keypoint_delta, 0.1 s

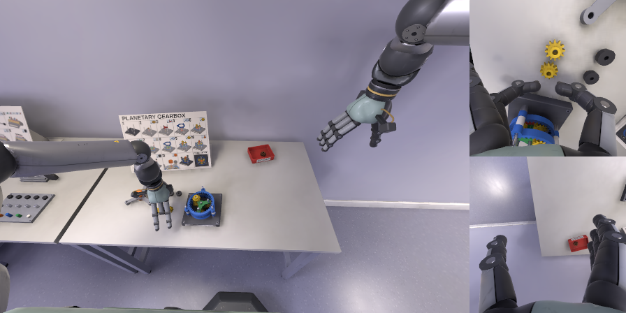R 337 348 384, 0 100 0, -100 0 2, 126, tips 0 -75 145, 23 74 147, 0 74 147, -23 74 147. L -293 694 362, 0 100 -3, -17 3 99, 20, tips 0 20 129, 23 -102 129, 0 -18 130, -23 -101 131. Base. Camera 745, 0 73 68, 100 0 0

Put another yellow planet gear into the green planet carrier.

R500500500i500500500m500500500 L499517500497500504503499496t500500500i500500500m500500499r500497497 B500500500
